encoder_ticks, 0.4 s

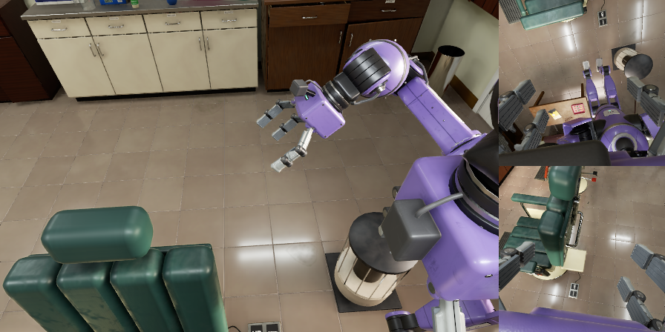R joints 72 99 -6 121 -95 79 52, 585 -283 1265, 74 10 -67, 1 -99 -13, 128. L joints 169 62 -95 78 -45 115 -124, 477 98 1417, 0 0 -100, 0 -100 0, 128. Torso joints 421. Camera 641 208 1746, -1 -68 -74, -100 5 -3
2866,3174,1975,3424,968,2944,2645,128,3972,2755,962,2933,1531,3358,639,128,421

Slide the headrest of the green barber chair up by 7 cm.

3046,2982,1804,3313,815,3016,2617,128,3972,2756,963,2933,1532,3358,640,128,421
